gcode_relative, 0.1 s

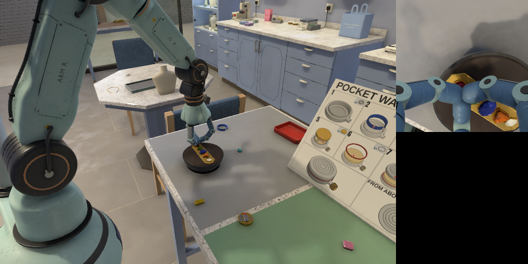R 418 -11 59, 4 0 -100, -16 -99 0, 0, tips 0 -8 133, 7 4 133, -7 4 133. Camera -71 -554 534, 58 64 -51, 72 -69 -5

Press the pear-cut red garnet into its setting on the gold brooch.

G91 G1 X9.4 Y-6.8 Z9.1 A-0.3 B-5.4 C-0.5 S1.8
M100 (thumb) 0.0 -5.1 0.7
M100 (index) 4.5 2.4 0.4
M100 (middle) -4.7 2.8 0.5
